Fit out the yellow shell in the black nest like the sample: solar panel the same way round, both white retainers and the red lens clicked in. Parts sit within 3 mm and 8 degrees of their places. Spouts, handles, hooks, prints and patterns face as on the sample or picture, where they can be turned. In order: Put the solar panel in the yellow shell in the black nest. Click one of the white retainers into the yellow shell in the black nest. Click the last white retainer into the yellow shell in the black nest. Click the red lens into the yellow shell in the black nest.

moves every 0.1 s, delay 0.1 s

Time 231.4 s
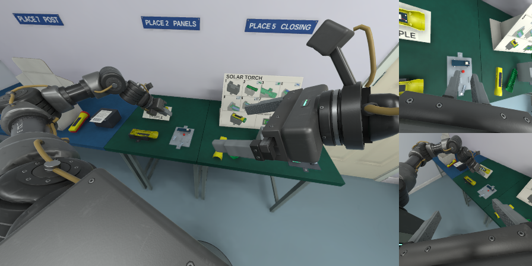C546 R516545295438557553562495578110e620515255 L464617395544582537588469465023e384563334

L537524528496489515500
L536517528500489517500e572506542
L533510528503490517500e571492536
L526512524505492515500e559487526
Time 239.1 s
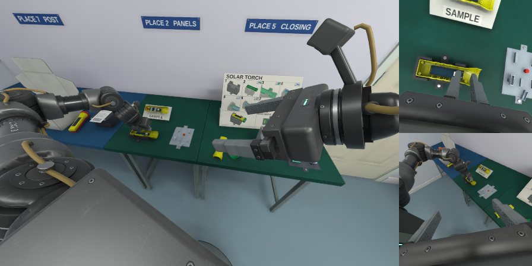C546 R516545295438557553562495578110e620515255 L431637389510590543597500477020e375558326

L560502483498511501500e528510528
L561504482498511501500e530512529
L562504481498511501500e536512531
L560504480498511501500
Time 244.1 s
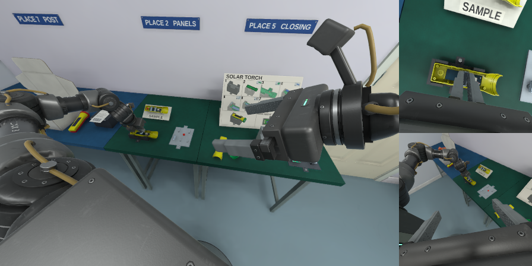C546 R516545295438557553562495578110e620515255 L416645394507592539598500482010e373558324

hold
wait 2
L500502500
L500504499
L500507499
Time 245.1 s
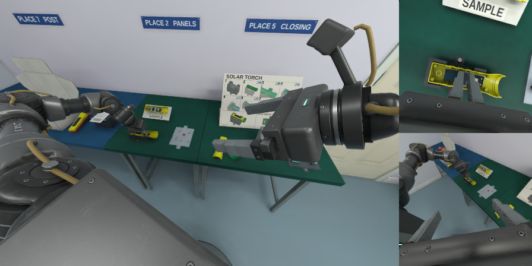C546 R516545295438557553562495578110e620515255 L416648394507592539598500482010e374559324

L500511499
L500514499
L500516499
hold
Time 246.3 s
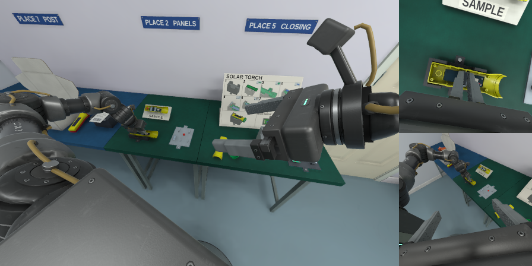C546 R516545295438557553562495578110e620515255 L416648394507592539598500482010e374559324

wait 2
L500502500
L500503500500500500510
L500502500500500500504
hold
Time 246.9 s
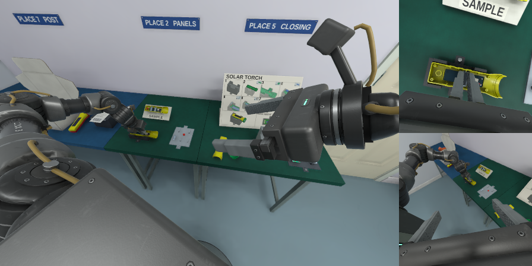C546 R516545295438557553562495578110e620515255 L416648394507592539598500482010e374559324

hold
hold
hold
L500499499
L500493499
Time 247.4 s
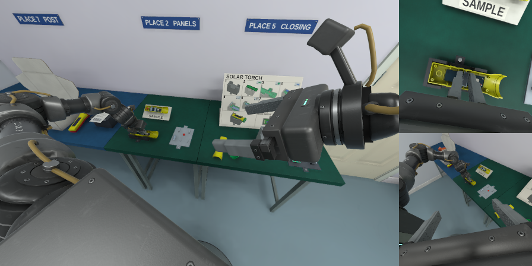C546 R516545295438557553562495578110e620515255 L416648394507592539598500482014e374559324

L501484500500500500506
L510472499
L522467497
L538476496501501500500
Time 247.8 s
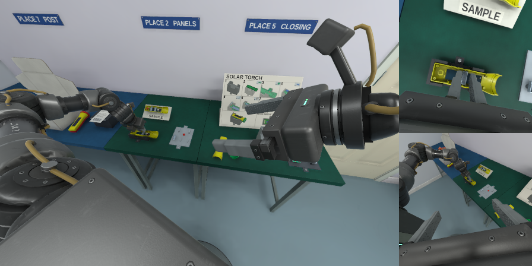C546 R516545295438557553562495578110e620515255 L417643394507592539598500482020e373558324

L550490495e521506523
L556500494e527508528
L559501494
L558502493
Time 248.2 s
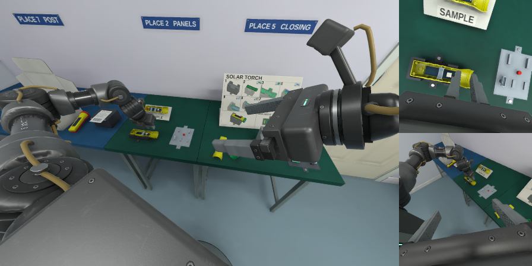C546 R516545295438557553562495578110e620515255 L435637392508591540598500481020e380560331

L556503494501500500500
L550508494
L541514495
L526520497
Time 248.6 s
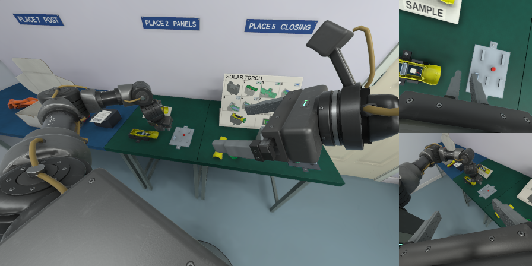C546 R516545295438557553562495578110e620515255 L458639389508591541598500482020e398566344

L513521498
L504516499
L501509499
hold
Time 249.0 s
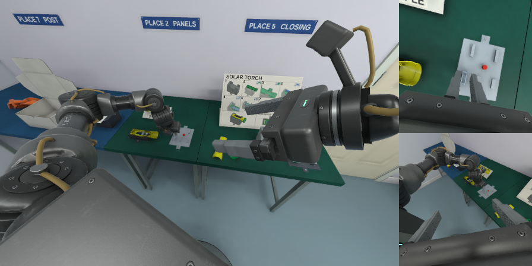C546 R516545295438557553562495578110e620515255 L464646388507591540598500482020e401570345

hold
hold
L500505500
L500510500
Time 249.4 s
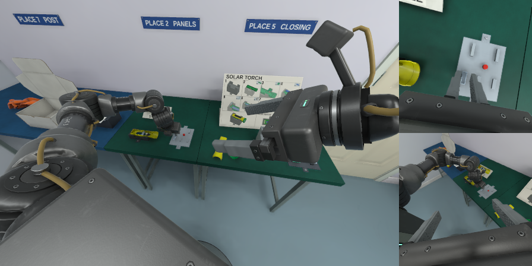C546 R516545295438557553562495578110e620515255 L464647388508591540598500482020e401570345

L500512500
L499511500
L500507500
L500504500
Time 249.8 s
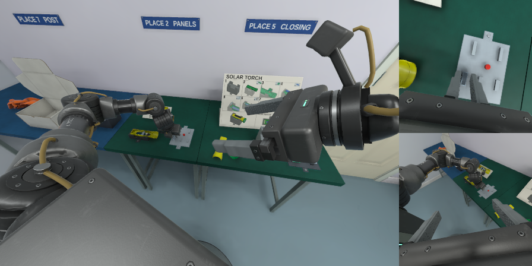C546 R516545295438557553562495578110e620515255 L463651388507591540598500482020e401572344

hold
hold
hold
L500500500500500500480
hold
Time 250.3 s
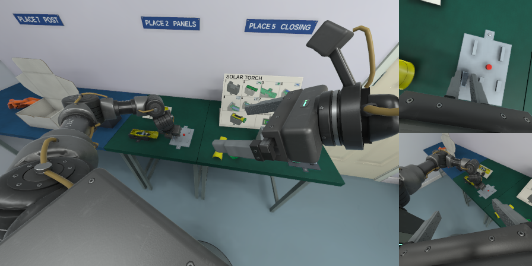C546 R516545295438557553562495578110e620515255 L464652388508591540598500481020e401572345

hold
hold
L500495499
L500487499
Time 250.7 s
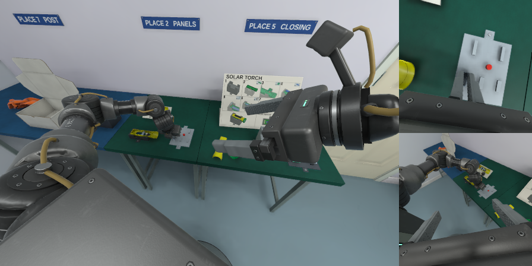C546 R516545295438557553562495578110e620515255 L463651388507591540598500481010e401572345

L494475501
L483464502
L467465504
L452477506
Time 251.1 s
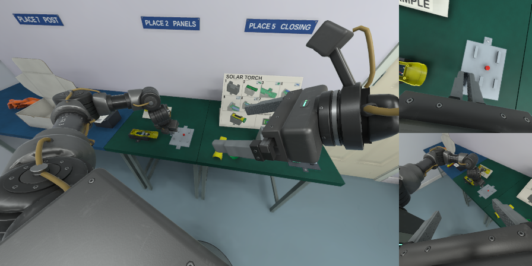C546 R516545295438557553562495578110e619515255 L459641389508591541598500481010e398568344

L442491507
L438497508
L438498507
L437498507
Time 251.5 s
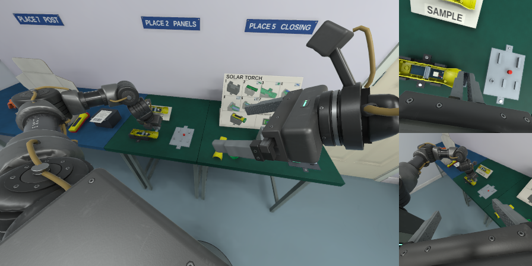C546 R516545295438557553562495578110e620515255 L434637392508591540598500482010e380560330

L441500507
L445504507501499500500
L455511505
L473518503
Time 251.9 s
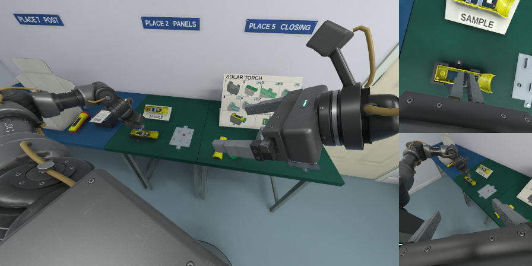C546 R516545295438557553562495578110e620515255 L414638395507591541598500482010e372556323

L488519501
L497514501500500500500
L499507500
L500502500
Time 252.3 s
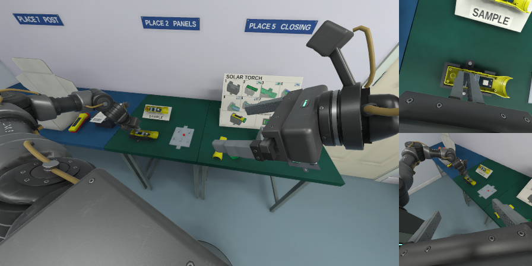C546 R516545295438557553562495578110e620515255 L409645395507591541598500482010e371556321

hold
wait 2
L501502500
L502505500
L501507500
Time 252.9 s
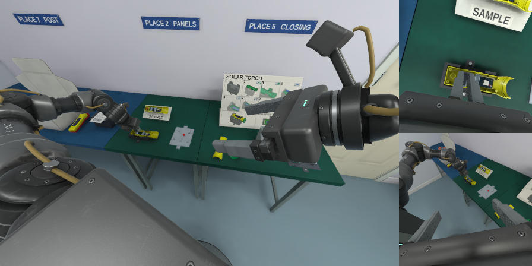C546 R516545295438557553562495578110e620515255 L409645395507591541598500482010e371557321

L501507500
L500507500
L500508499
L500509500
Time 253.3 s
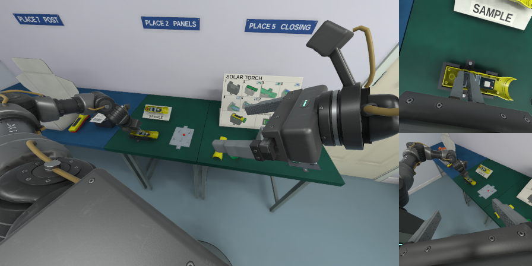C546 R516545295438557553562495578110e620515255 L409648396507591541598500482010e372558322

L500512499
L500514500
L500516500
hold
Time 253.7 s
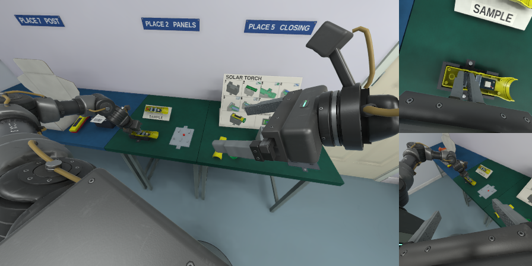C546 R516545295438557554562495578110e619515256 L409648397507590543598500483010e371558323

hold
L500511500
L500506499
L500502500
L500499500
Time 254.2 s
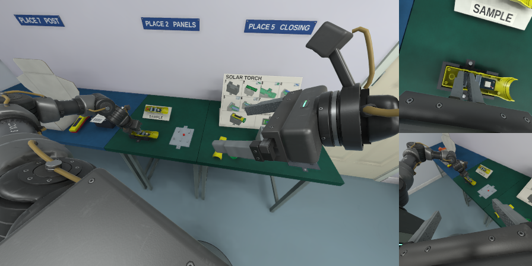C546 R516545295438557553562495578110e620515255 L409648396507591542598500482010e371558322

hold
hold
hold
hold
hold
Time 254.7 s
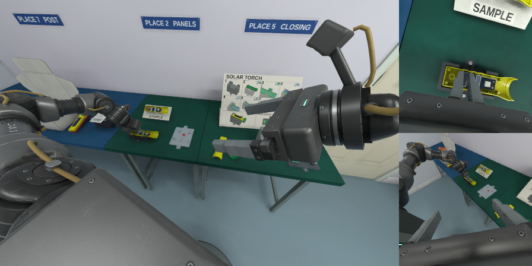C546 R516545295438557553562495578110e620515255 L409648395507591541598500482010e372558322

hold
L500501500500500500510
L500501500500500500504
hold
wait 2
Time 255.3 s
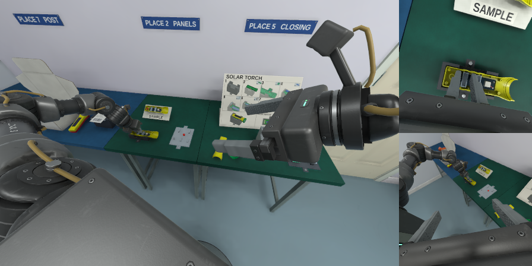C546 R516545295438557553562495578110e620515255 L409648396507591541598500482014e372558322

L500500499
hold
L500496500
L500493500
L501493501
L501497502
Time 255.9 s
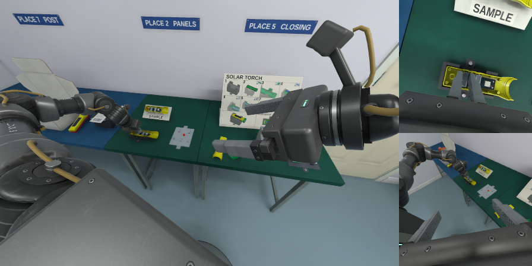C546 R516545295438557553562495578110e620515255 L409647395507591541598500482014e372557321

hold
hold
hold
L500500499500500500486
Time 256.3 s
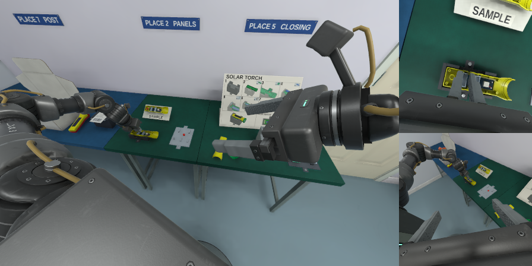C546 R516545295438557553562495578110e620515255 L410646396507591541598500482014e372557322

hold
hold
hold
hold
hold
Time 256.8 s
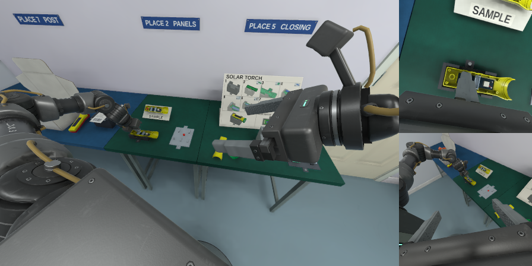C546 R516545295438557553562495578110e620515255 L410646396507591541598500482000e372557321

L500501500
L500503500
L500507500
L500510500
L500512500
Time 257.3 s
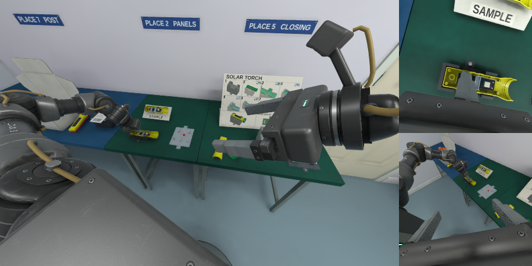C546 R516545295438557553562495578110e620515255 L409647396508591541598500482000e372558322

L500515500
L500515500
L500516500
L500512500
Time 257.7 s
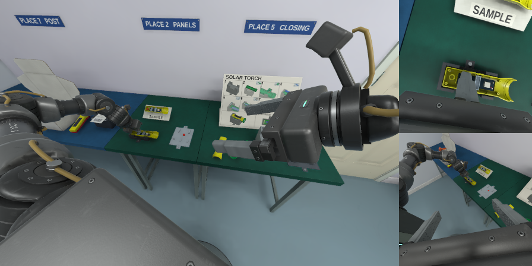C546 R516545295438557554562495578110e619515256 L409648397507590542598500483000e371558323

L500505500
L500501500
L500498500
L500497499499500500514
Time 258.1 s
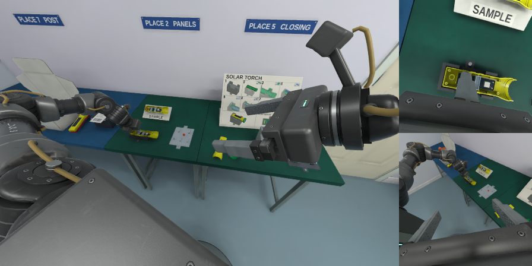C546 R516545295438557553562495578110e620515255 L410647396507591541598500482000e372558322

L500497497
L500498496
hold
L500502499
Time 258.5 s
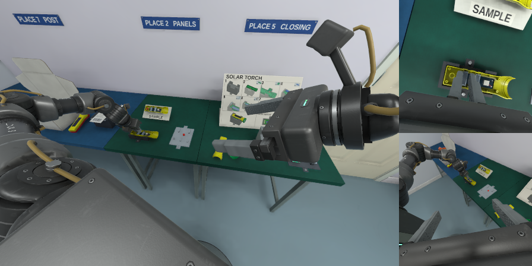C546 R516545295438557553562495578110e620515255 L409646395507591541598500482014e371557321

L500505500
L500505500
L500503500
L500501500
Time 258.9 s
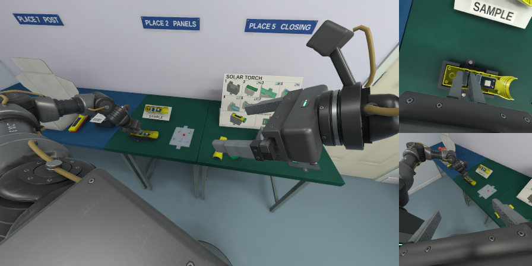C546 R516545295438557553562495578110e620515255 L409648395507591541598500482014e372558321

hold
hold
L500500500500500500486
hold
hold
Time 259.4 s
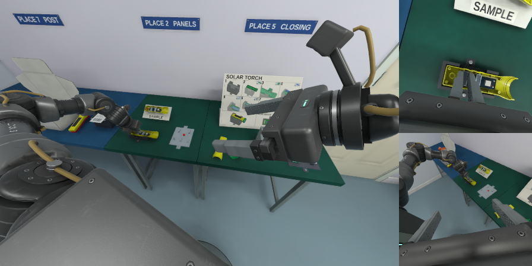C546 R516545295438557553562495578110e620515255 L409648395507591541598500482010e372558321

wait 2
L500498499
hold
L500498500
hold
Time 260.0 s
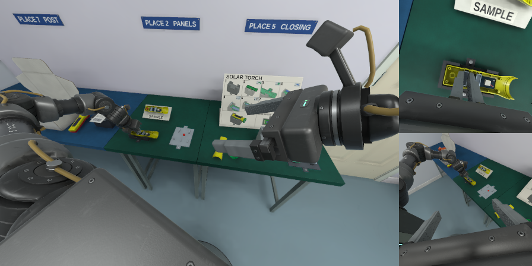C546 R516545295438557553562495578110e620515255 L409648395507591541598500482010e371557321

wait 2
L500495500
L500492500
hold
L501499499
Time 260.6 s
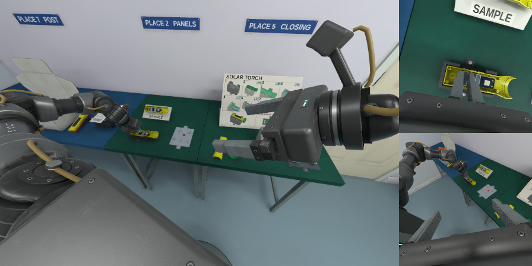C546 R516545295438557553562495578110e620515255 L409646395507591541598500482010e371557321

L501503499
L500506500
L500508500
L500508500
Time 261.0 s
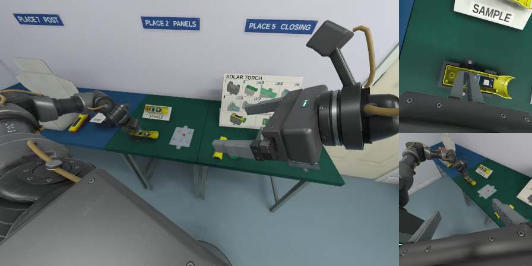C546 R516545295438557553562495578110e620515255 L409647395507591541598500482010e372557321

L500505499
L500503499
hold
L500503500
